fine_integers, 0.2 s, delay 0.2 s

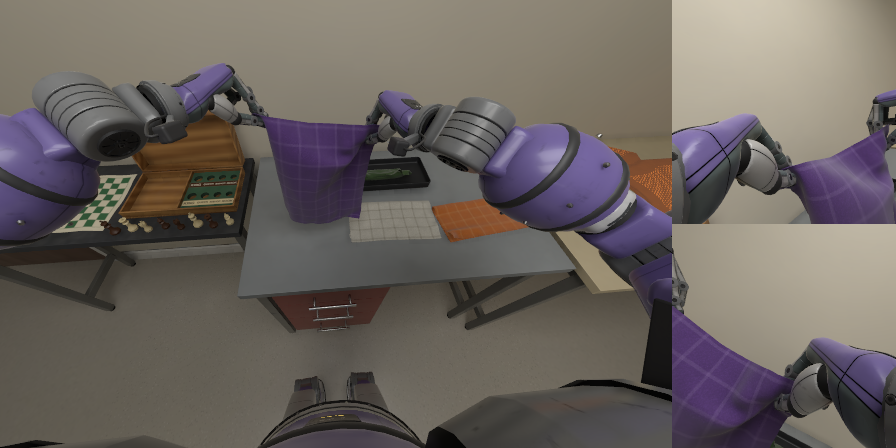R 479 -110 1153, 45 32 -84, 87 6 49, 0, tips 14 40 125, 25 48 125, 7 49 126, -10 43 56. L 485 102 1201, 40 -50 -77, -77 28 -58, 0, tips 17 -39 125, 22 -49 125, 5 -44 123, -11 -43 56. Base. Head -5 55. Camera 73 -6 1425, 57 -5 -82, -9 -100 0
47897,-10977,115303,18845,21801,8375,0,1398,4029,12463,2494,4754,12483,696,4874,12607,-982,4270,5611,48486,10186,120118,-15251,24448,-10295,0,1722,-3884,12486,2245,-4944,12538,534,-4386,12345,-1073,-4271,5577,0,0,0,-859,9582

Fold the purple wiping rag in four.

47988,-11145,118175,17891,21525,7156,0,1827,7013,11025,1893,3444,11848,379,3264,11649,-981,4278,5614,48295,10613,119740,-17226,22974,-9790,0,1813,-6949,11034,1921,-3390,11858,452,-3375,11652,-1076,-4273,5570,-5,-23,0,-863,9581
